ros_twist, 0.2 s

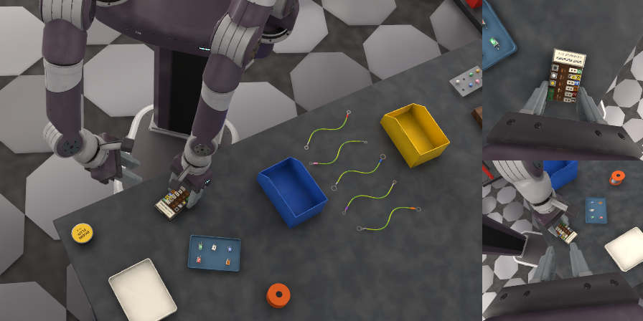R 444 -32 186, -20 56 -80, 94 34 1, 30. L 393 79 18, 21 -13 -97, -53 -85 0, 54. Camera 1086 168 1526, -48 2 -88, -18 98 12

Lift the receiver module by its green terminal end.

right_twist: {linear: {x: 0.000, y: 0.006, z: -0.003}, angular: {x: 0.00, y: 0.00, z: 0.00}}
right_gripper: {position: 0.030}
left_twist: {linear: {x: 0.001, y: 0.002, z: 0.073}, angular: {x: -0.01, y: -0.01, z: -0.02}}
left_gripper: {position: 0.044}
